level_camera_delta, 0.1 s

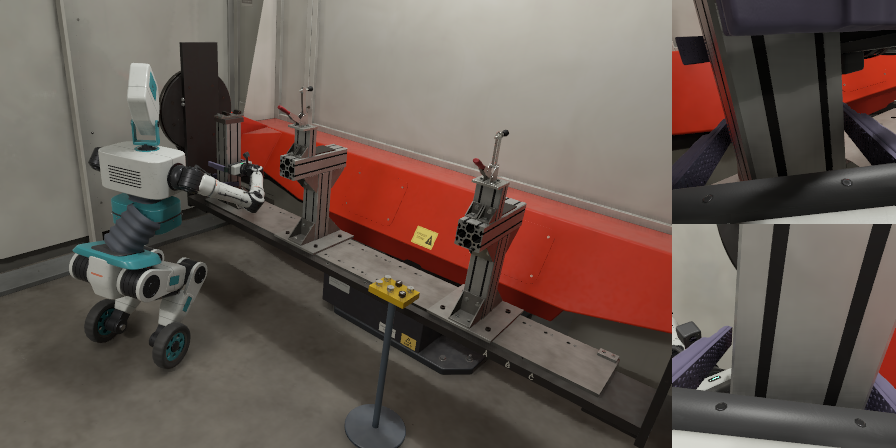R -553 819 2556, -84 -1 55, 55 0 84, 128. L -477 911 2546, 94 -3 35, 35 0 -94, 128. Base. Camera 1043, 3 41 91, 100 -7 0

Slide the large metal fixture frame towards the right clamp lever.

R482490481504495499500 L510490467504507500500 B500500500
